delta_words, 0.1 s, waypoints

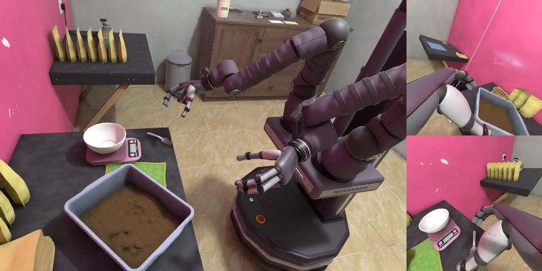R -40 560 873, -46 73 -51, -69 7 72, 92, tips 15 -11 140, 24 96 141, 6 96 141, -9 32 71, -22 31 63. L 165 483 484, -88 46 9, 13 6 99, 92, tips 15 11 140, 24 -95 141, 6 -95 140, -9 -32 70, -22 -32 63. Camera 735, 8 61 79, 99 -13 0

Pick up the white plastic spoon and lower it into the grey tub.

R left 4 down 5 away 1 tipaway 3 ccw 5 tipright 2 close 15t500510500i500491500m500491500r500500500l500500500 L left 6 down 5 near 3 tipnear 3 cw 6 tipright 1 close 15t500490500i500509500m500509500r501501500l500500500
